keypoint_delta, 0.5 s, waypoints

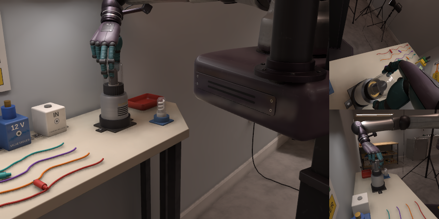R -148 218 1017, 0 100 0, -14 0 -99, 70, tips 15 5 124, 24 89 125, 6 90 125, -10 41 61, -22 40 55. Camera 386, 0 31 95, 100 0 0

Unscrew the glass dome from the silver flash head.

R502500500565501440433501561t500503500i500497500m500496500r500500503l501499505
